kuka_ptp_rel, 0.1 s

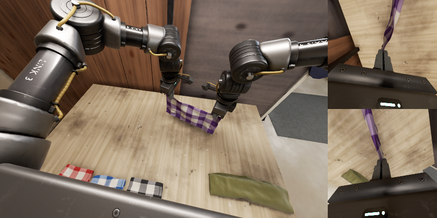R joints 111 19 -114 113 -70 4 112, 501 -155 994, 13 -5 -99, 93 -34 14, 2. L joints 107 7 -112 87 -67 11 60, 581 63 995, 13 -5 -99, -93 34 -14, 2. Torso joints 756. Base. Camera 126 14 1447, 63 12 -77, 18 -98 0

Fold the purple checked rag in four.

R: GRIP(0.0)
L: GRIP(1.4)
